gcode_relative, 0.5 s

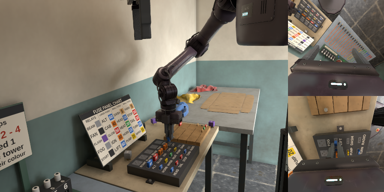R 340 -272 74, 0 0 -100, -80 61 0, 8. L 499 115 516, 0 0 -100, 0 100 0, 110. Base. Camera 578 645 498, -14 -96 -24, -99 16 -5

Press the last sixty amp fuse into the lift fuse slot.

T1 G91 G1 X-0.7 Y-0.3 Z-4.5 A0.0 B0.0 C0.0 S0.0
